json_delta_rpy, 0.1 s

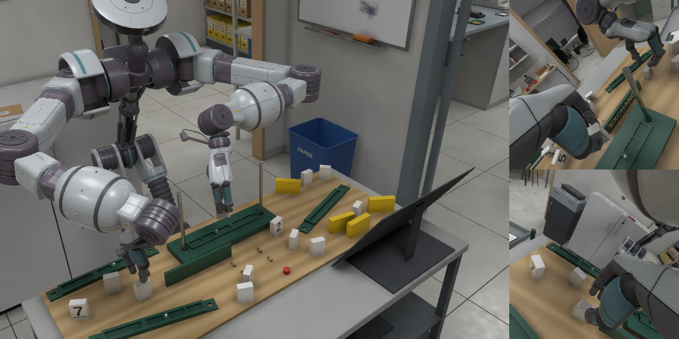R 724 -331 105, 0 0 -100, -100 -1 0, 26, tips 22 35 153, 30 81 154, 6 82 154. L 671 -33 167, 2 4 -100, -91 40 -1, 14, tips 21 -40 153, 29 -75 155, 5 -75 154. Base. Camera 1683 -665 988, -69 52 -51, 60 80 0

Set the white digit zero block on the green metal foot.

{"left": {"position": {"x": -9.9, "y": -7.9, "z": -12.9}, "rotation": {"roll": 0.3, "pitch": -3.4, "yaw": 6.1}, "grip": 0.00}}
